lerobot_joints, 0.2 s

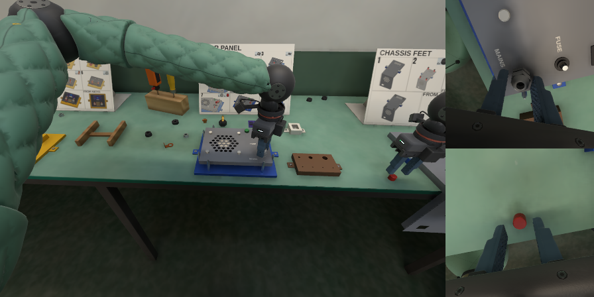R joints 107 88 -107 126 -89 90 -142, 550 -508 41, 0 0 -100, 0 -100 0, 34. L joints 107 20 -102 117 101 -77 154, 584 -102 75, 0 0 -100, 87 -50 0, 30. Torso joints 477. Base. Head 3 41. Camera 144 -1 464, 75 4 -66, 5 -100 0
{"right_j1.pos": 107.4, "right_j2.pos": 88.0, "right_j3.pos": -106.6, "right_j4.pos": 126.0, "right_j5.pos": -89.4, "right_j6.pos": 89.9, "right_j7.pos": -142.2, "right_grip.pos": 31, "left_j1.pos": 106.8, "left_j2.pos": 19.9, "left_j3.pos": -102.3, "left_j4.pos": 116.5, "left_j5.pos": 101.1, "left_j6.pos": -77.2, "left_j7.pos": 154.0, "left_grip.pos": 27, "t1.pos": 476.9, "forward.pos": 0.0, "left.pos": 0.0, "turn_left.pos": 0.0, "pan.pos": 3.0, "tilt.pos": 41.0}

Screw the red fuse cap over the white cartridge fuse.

{"right_j1.pos": 107.4, "right_j2.pos": 88.0, "right_j3.pos": -106.6, "right_j4.pos": 126.0, "right_j5.pos": -89.4, "right_j6.pos": 89.9, "right_j7.pos": -142.2, "right_grip.pos": 31, "left_j1.pos": 106.8, "left_j2.pos": 19.9, "left_j3.pos": -102.3, "left_j4.pos": 116.5, "left_j5.pos": 101.1, "left_j6.pos": -77.2, "left_j7.pos": 154.0, "left_grip.pos": 0, "t1.pos": 476.9, "forward.pos": 0.0, "left.pos": 0.0, "turn_left.pos": 0.0, "pan.pos": 3.1, "tilt.pos": 41.0}
